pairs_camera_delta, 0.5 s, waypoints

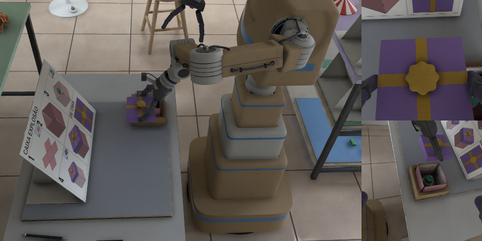R 8 -330 1534, -33 94 3, -94 -33 -4, 126, tips 0 -74 146, 0 74 147. L -140 -47 1482, -61 56 56, -6 -74 67, 99, tips 0 59 147, 0 -57 147. Base. Camera 1203, 5 -68 -73

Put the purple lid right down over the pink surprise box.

R: position x=+0 y=-1 z=+1 rotation rx=+0.0 ry=-0.1 rz=+0.0 | L: position x=+17 y=-61 z=+70 rotation rx=-0.2 ry=+0.5 rz=-0.4 grip=-15 thumb thumb_x=+0 thumb_y=-15 thumb_z=+1 index index_x=+0 index_y=+23 index_z=+0 | base forward=+0 left=-1 turn_left=+0.0
